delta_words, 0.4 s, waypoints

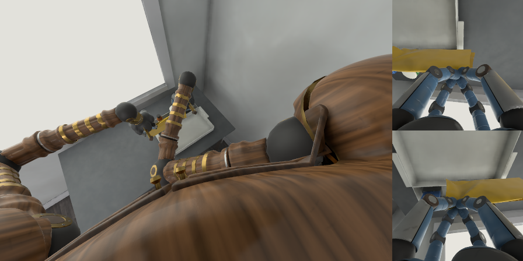R -97 732 486, -21 97 9, -96 -22 16, 7, tips 0 -15 177, 9 -1 175, 0 12 176, -11 1 176. L -287 733 354, -2 97 23, -19 22 -96, 7, tips 0 14 178, 6 2 173, 2 -12 176, -10 -3 176. Base. Camera 942, 0 91 41, 100 0 0

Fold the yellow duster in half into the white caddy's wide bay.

R right 60 down 2 away 53 tipaway 3 close 7t500506497i495501498m500492496r509498495 L right 60 down 2 away 51 tipaway 1 ccw 1 tipleft 2 close 7t500483489i484498489m498523485r521503486
